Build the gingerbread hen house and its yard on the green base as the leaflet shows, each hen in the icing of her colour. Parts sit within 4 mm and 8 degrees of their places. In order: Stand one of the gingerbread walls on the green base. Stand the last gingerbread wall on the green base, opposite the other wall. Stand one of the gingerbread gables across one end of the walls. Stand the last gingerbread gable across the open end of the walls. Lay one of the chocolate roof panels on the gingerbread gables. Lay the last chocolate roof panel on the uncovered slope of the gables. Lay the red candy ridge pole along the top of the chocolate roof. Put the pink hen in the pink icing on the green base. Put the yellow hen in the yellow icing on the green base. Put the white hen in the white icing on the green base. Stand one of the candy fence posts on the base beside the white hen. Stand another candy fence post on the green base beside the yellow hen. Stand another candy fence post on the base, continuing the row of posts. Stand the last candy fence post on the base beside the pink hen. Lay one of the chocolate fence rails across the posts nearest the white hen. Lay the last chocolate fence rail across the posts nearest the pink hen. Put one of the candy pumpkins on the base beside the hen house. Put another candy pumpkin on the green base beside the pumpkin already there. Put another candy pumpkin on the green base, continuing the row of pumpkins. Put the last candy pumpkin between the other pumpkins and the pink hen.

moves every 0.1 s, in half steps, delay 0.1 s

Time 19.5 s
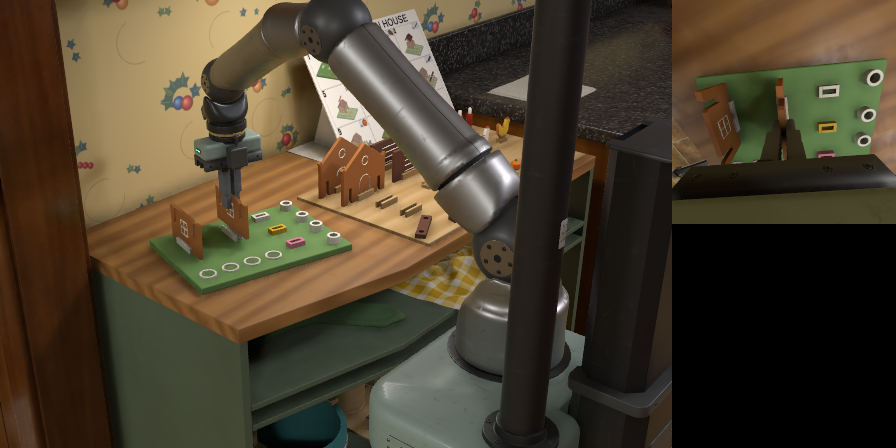C525 R453673626500600500584500555006e501576560

R500508500
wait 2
R498504498
R498504496
R496504496
hold
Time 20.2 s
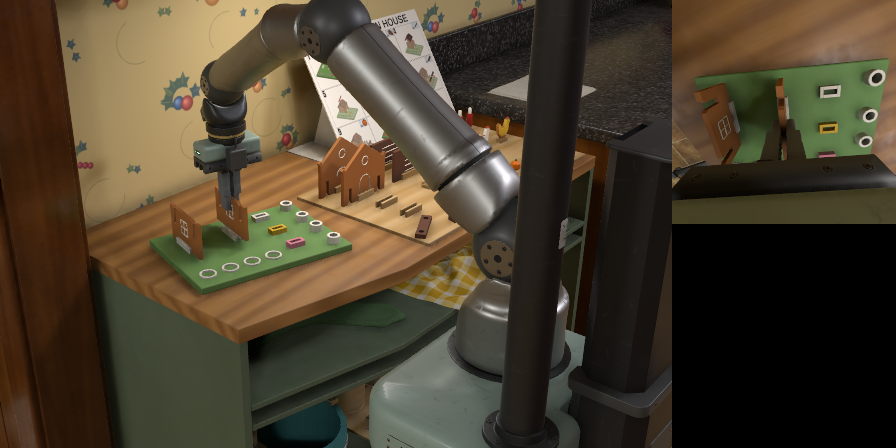C525 R452673626500600500584500555006e501576560

R500504500
R502504500
hold
hold
hold
R500504500
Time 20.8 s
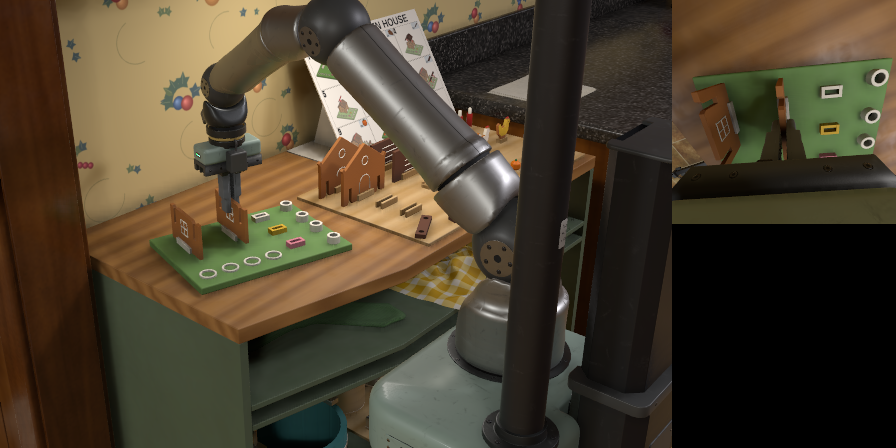C525 R453674626500600500584500555006e501577560

R500510500
R500510500
R500506500500500500510
R500502500500500500509
hold
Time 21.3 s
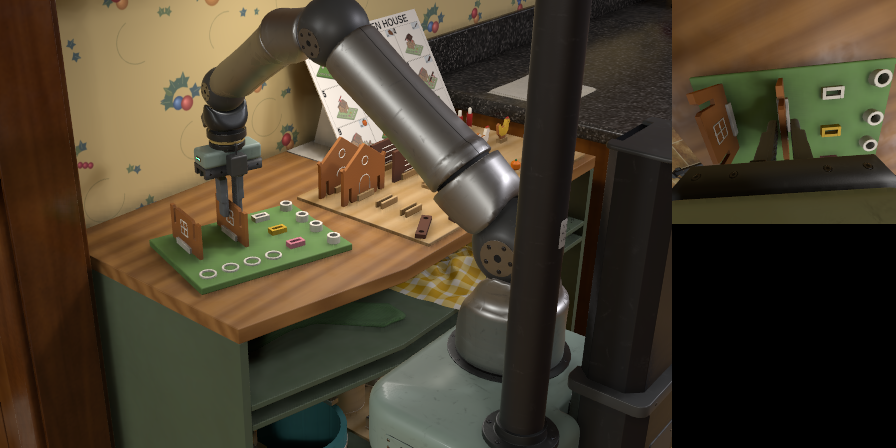C525 R453676626500600500584500555015e500577560

hold
R500498500
R500486500
R502468500
R510442506
R522426517500506500500
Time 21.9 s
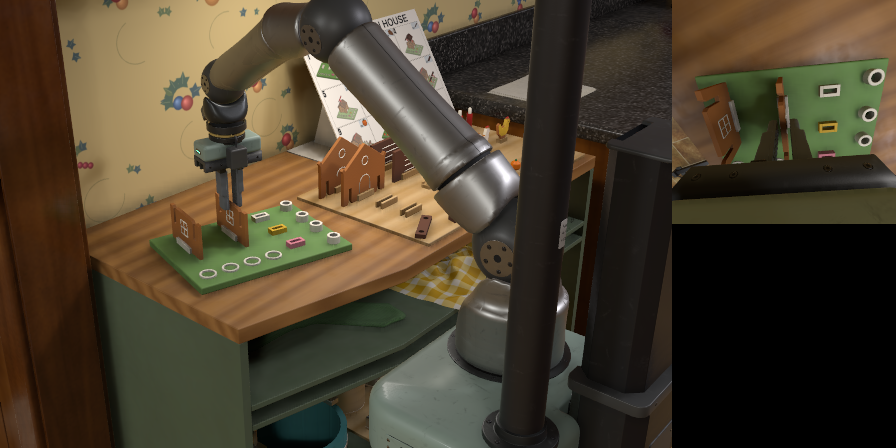C525 R453669626500600500584500555015e502574559

R549436539500524500500
R574456558500544500507
R586474568500556500500
R588484570500560500500
R590490570500562500500
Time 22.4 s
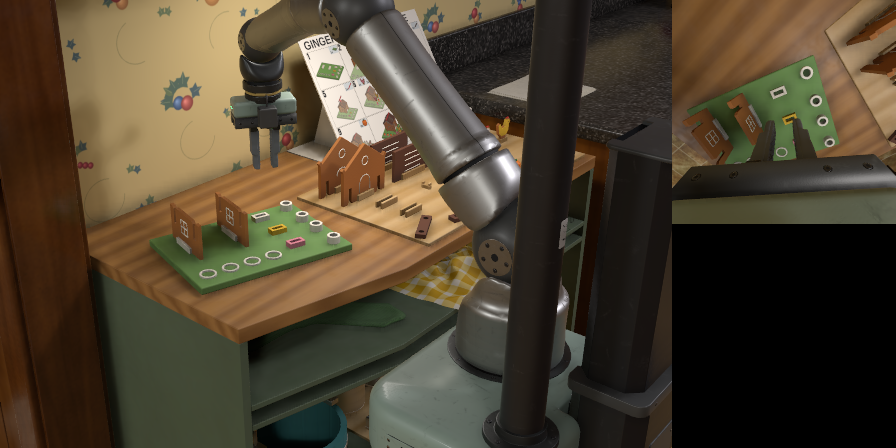C525 R473657642500600500599500516022e510571564

R590490572500562500500
R590490572500562500500
R590492570500562500500
R590492570500562500500
R586492568500558500500
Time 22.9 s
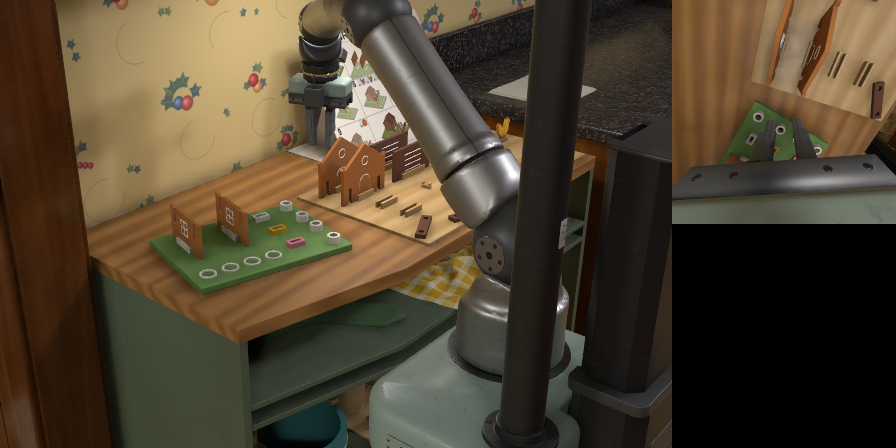C525 R498655661500600500590500457022e517577575

R576498560500546500500
R563504546500532500500
R541510531500518500500
R518514518
R506510508
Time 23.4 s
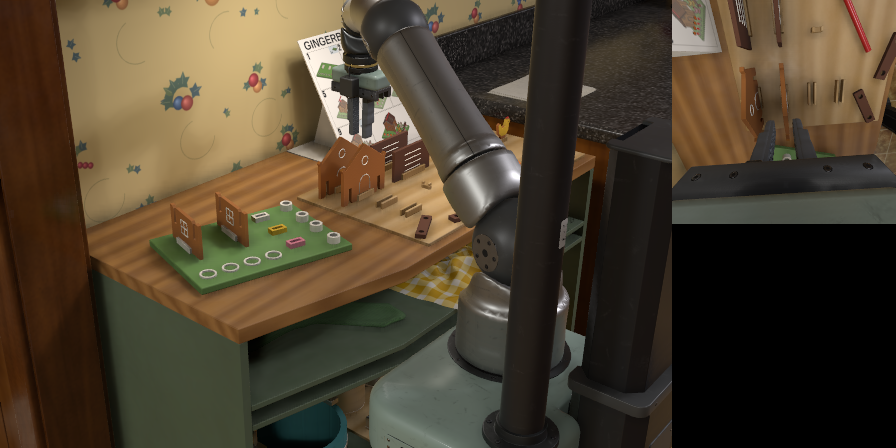C525 R512656673500600499576500434022e523584584

hold
hold
hold
R502504500
R506512500
R506524500
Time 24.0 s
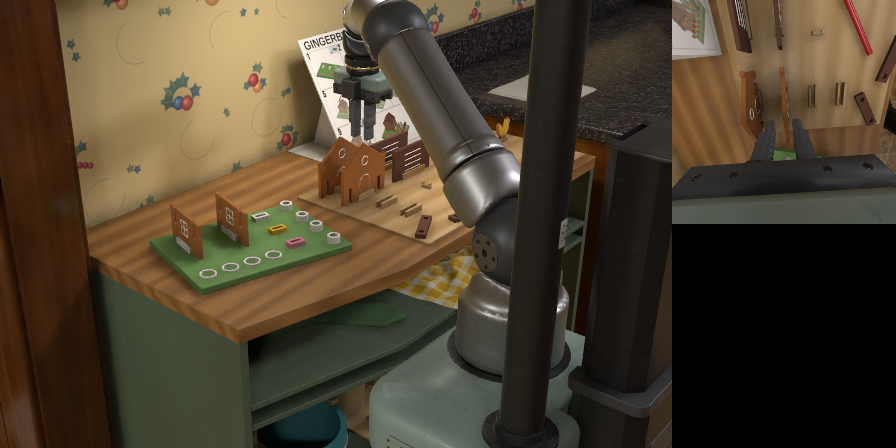C525 R513657673500600500576500435022e523584584

R502534500e488512500
R500536500e488512502
R498532500
R502524500
R500516500
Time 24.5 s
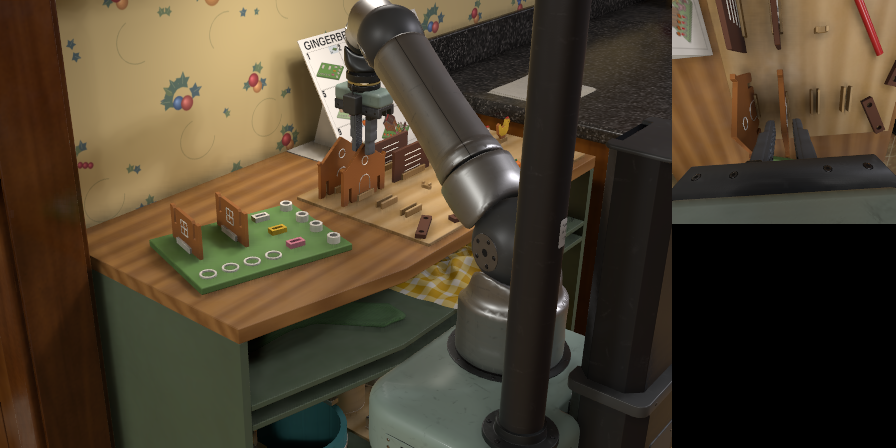C525 R514666673500600500576500435022e521587585

hold
R500502500
R500500500500500500478
hold
hold
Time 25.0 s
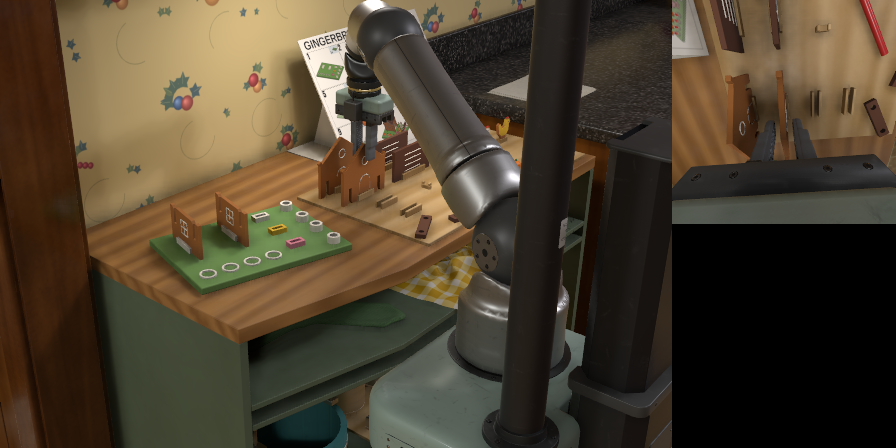C525 R514667673500600500576500435006e521587585

R500500500
R500498500
R500490500
R500480500
R500474500
R500472500
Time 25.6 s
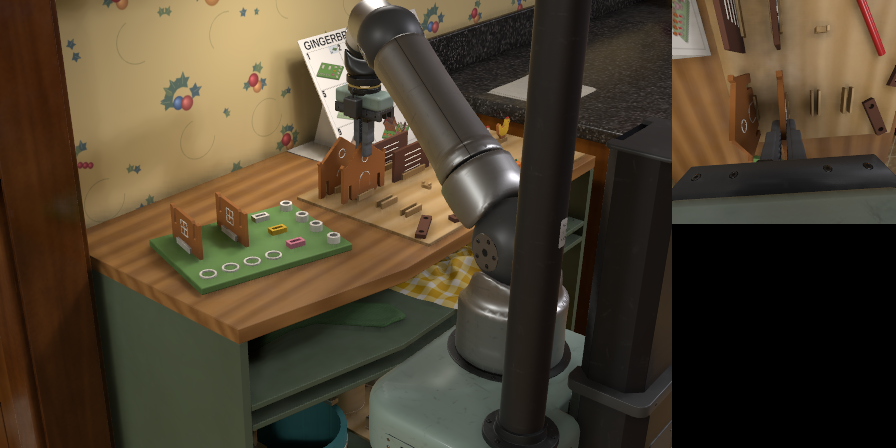C525 R514664673500600500576500435006e521586585

R500482500
hold
hold
R492490492
R479482481
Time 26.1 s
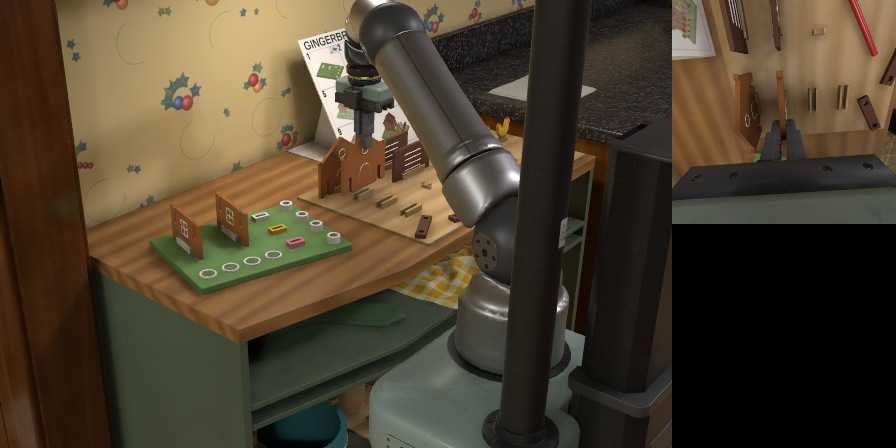C525 R513661673500600500576500435006e521585584

R459474459500504500500
R440472440500508498500
R426468428500508498500
R418470422500510500500
R416472418500512500500
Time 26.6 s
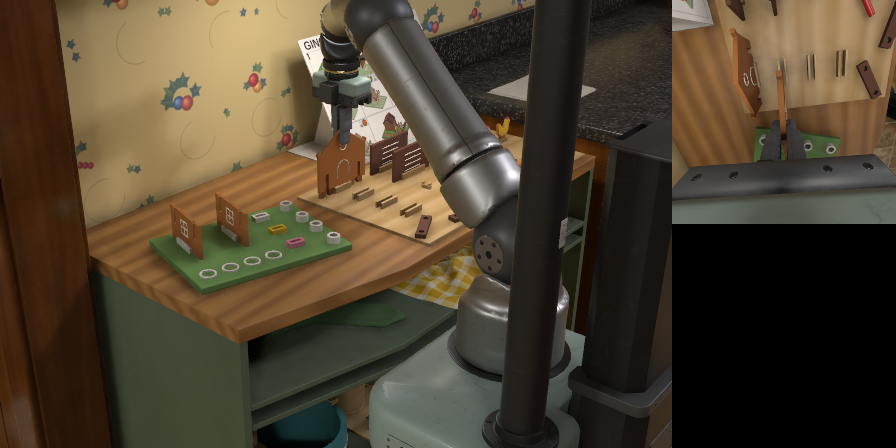C525 R498654658500600500572500431006e513573569

R416472418500512500500
R418472420498512500500
R418472420498512500500
R416474418500512500500
R416478416500512500500e474488441
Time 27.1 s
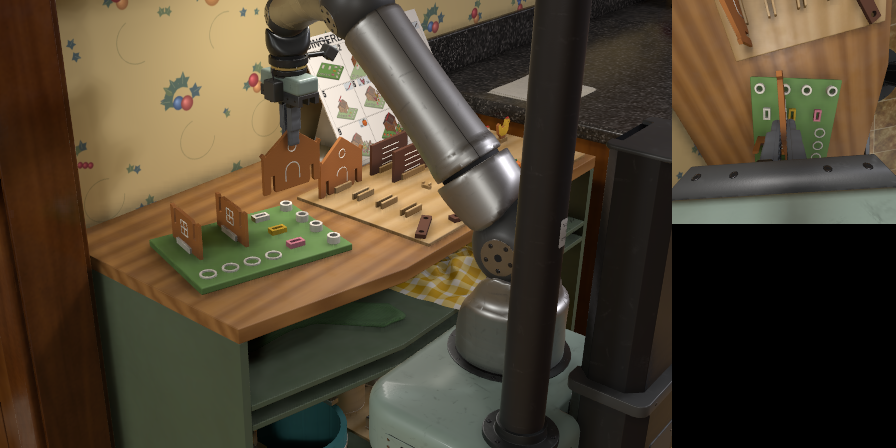C525 R475646635500600500563500423006e507566552

R416482418500512500500e475492445
R418490420498510500500e477496453
R428500432498508502500
R443512445
R465520467500502500500
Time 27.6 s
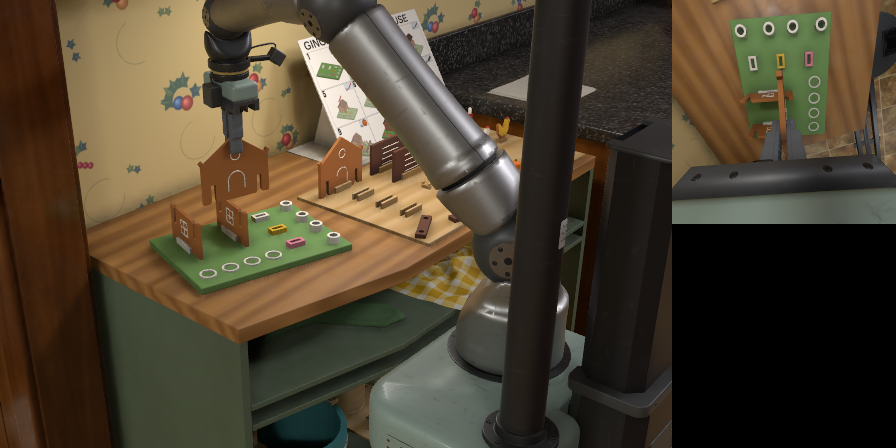C525 R453643614500600500556500417006e501565540

R486520484
R496512496
hold
R500500500
hold
R500500500
R496502500
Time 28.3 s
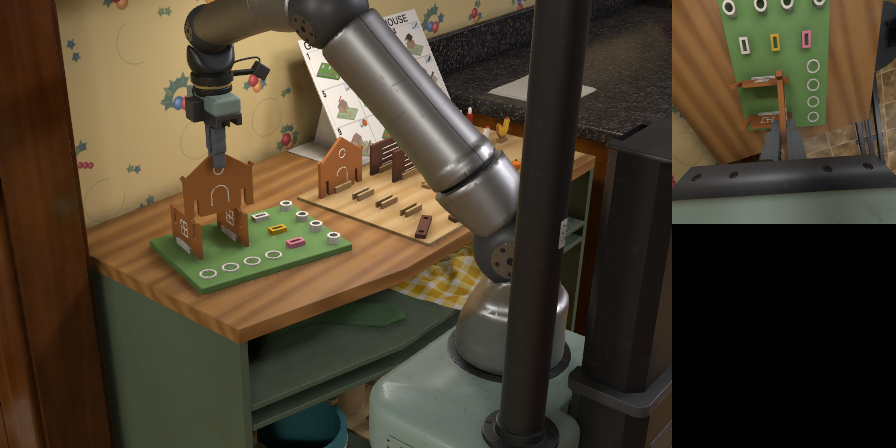C525 R450647611500600500555500417006e499565539

R494506500
R494508500
R498508500
R500512500
R500514500
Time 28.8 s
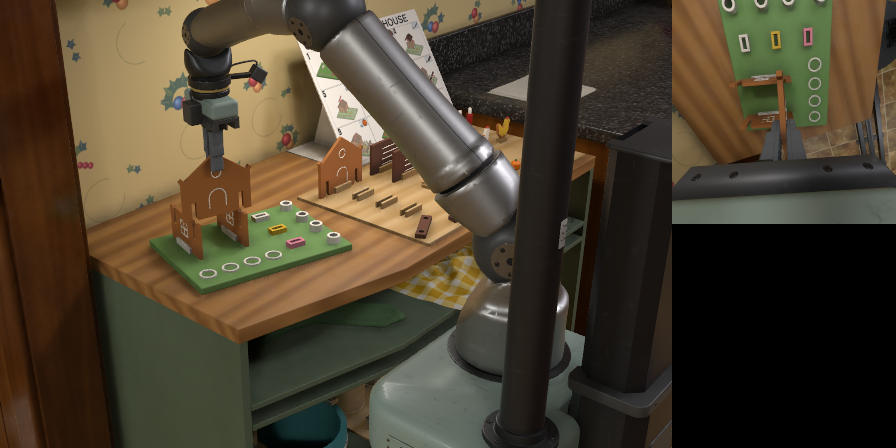C525 R449649611500600500555500417006e498567539

hold
R500502500
hold
hold
R500506500
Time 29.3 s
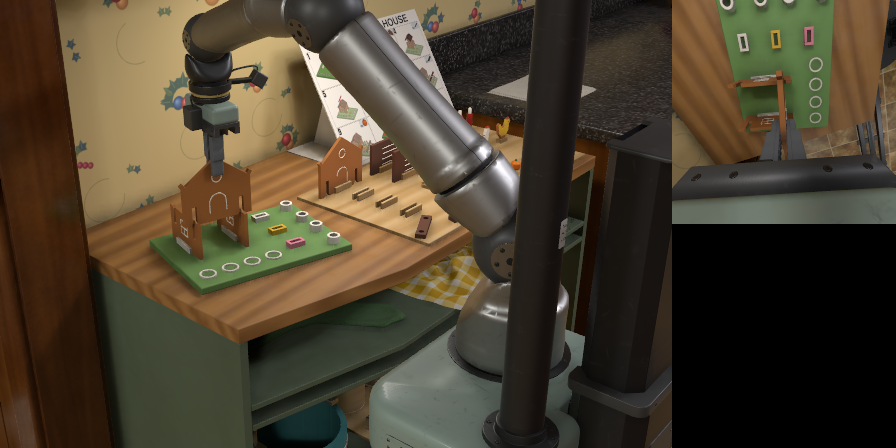C525 R449650611500600500555500417006e498567539

R500514500
R500524500
R500532500
R500536500
R500534500
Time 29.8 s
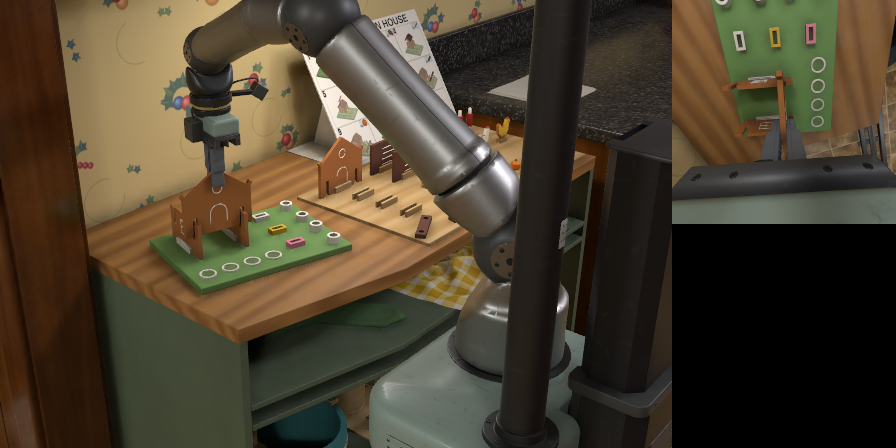C525 R449658611500600500555500417006e496569540

R500534500
R500532500
R500524500
R500514500
R500508500
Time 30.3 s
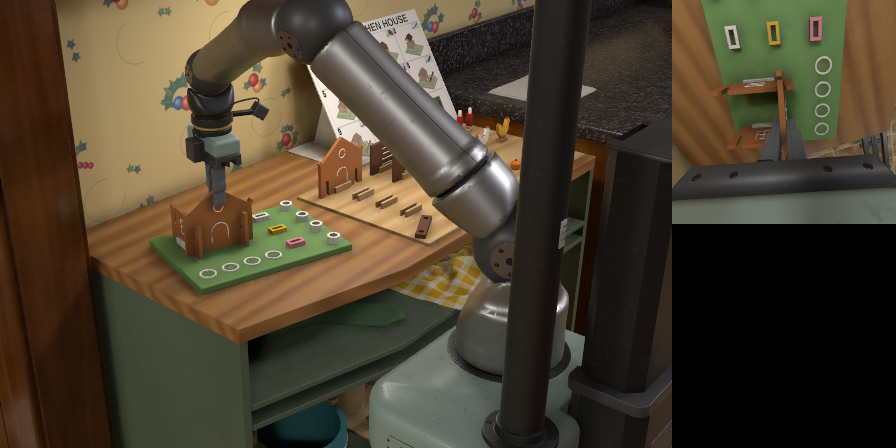C525 R449665611500600500555500417006e494571541

R500504500500500500510
R500502500500500500509
hold
R500500500
R500498500
R500486500
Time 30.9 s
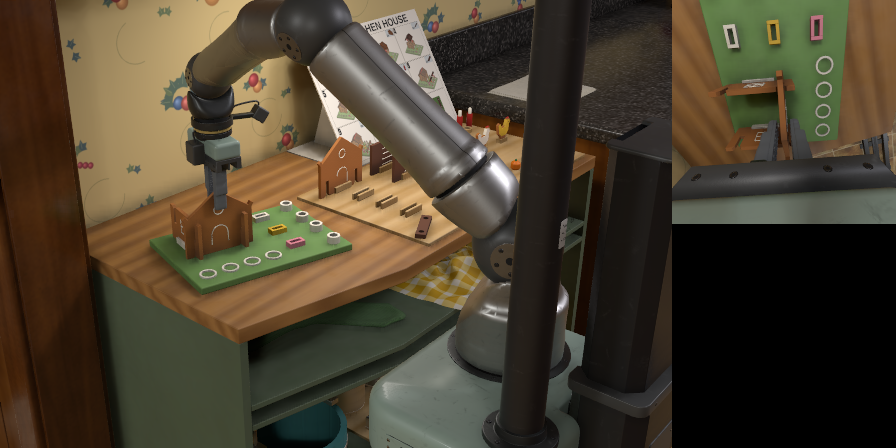C525 R449666611500600500555500417015e494571541

R500470500
R500452500
R500442500
R500450500
R500468500
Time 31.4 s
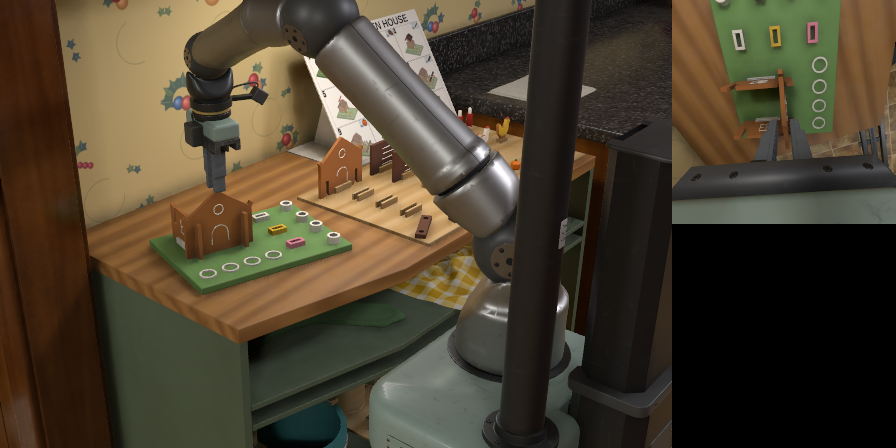C525 R449655611500600500555500417015e497568540

R500486500
hold
hold
B500499500
B500492500
B500479500
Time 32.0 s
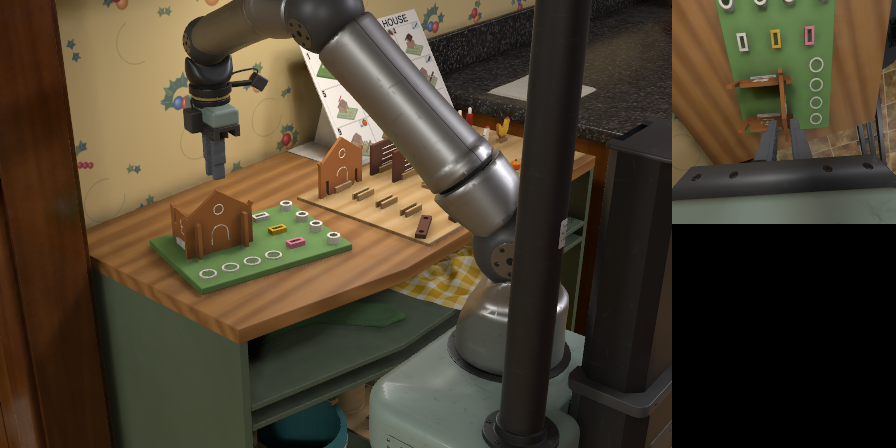C525 R449652611500600500555500417015e499567540

B500465500
B500453500
B500445500
B500442501
B500443501
